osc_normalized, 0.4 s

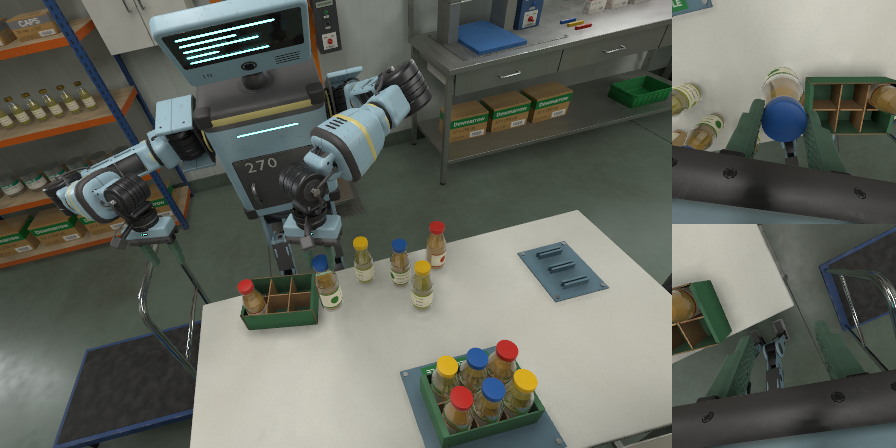R 345 -324 239, 10 -1 -100, -20 -98 -1, 60. L 508 68 275, 9 -3 -100, -39 -92 -1, 39. Base. Camera 1046 101 878, -73 2 -68, 17 97 -15

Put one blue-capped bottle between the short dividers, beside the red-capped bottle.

[0.000, 0.000, 0.000, 0.000, 0.000, 0.000, -0.09, -0.247, -0.516, 0.000, 0.006, 0.006, -0.225, 1.00, 0.000, 0.000, 0.000]
